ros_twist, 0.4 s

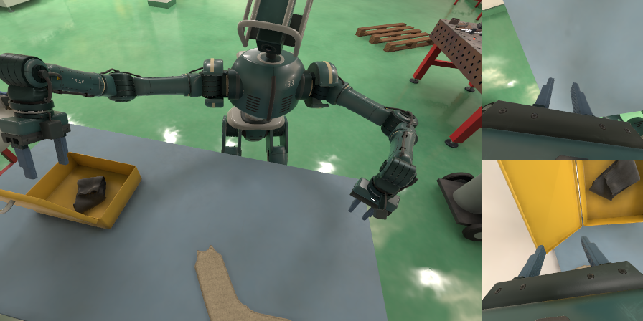R 484 -594 305, 43 -10 -90, -87 24 -44, 70. L 534 248 112, 1 0 -100, -66 -75 0, 34. Base. Camera 843 -185 735, -65 9 -76, 7 100 6

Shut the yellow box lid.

right_twist: {linear: {x: 0.126, y: -0.038, z: 0.020}, angular: {x: -0.04, y: -0.14, z: 0.00}}
right_gripper: {position: 0.070}
left_twist: {linear: {x: 0.000, y: 0.000, z: 0.000}, angular: {x: 0.00, y: 0.00, z: 0.00}}
left_gripper: {position: 0.034}
cmd_vel: {linear: {x: 0.000, y: 0.000}, angular: {z: 0.000}}
